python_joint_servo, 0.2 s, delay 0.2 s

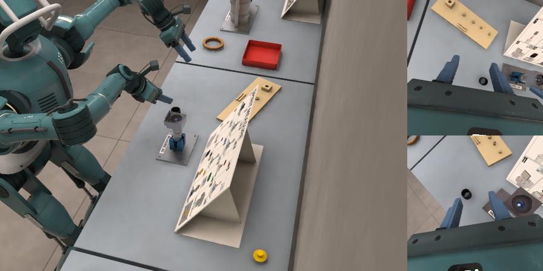R joints 111 8 -103 110 -115 46 66, 409 158 171, 42 58 -70, 80 -59 -1, 52. L joints 118 78 -95 125 -100 81 50, 451 332 234, 58 3 -81, 6 -100 1, 60. Torso joints 360. Base. Camera 818 -903 1092, -18 69 -70, 97 25 1
right.servo_j([1.941, 0.140, -1.795, 1.920, -2.009, 0.806, 1.157])
right.gripper.move(0.052)
left.servo_j([2.056, 1.369, -1.664, 2.175, -1.744, 1.418, 0.876])
left.gripper.move(0.060)
torso.move(0.360)
base.move(0.000, 0.000, 0.000)

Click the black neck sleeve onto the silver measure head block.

right.servo_j([1.747, -0.021, -1.886, 1.782, -2.270, 0.732, 1.229])
left.servo_j([2.055, 1.375, -1.661, 2.163, -1.744, 1.427, 0.857])
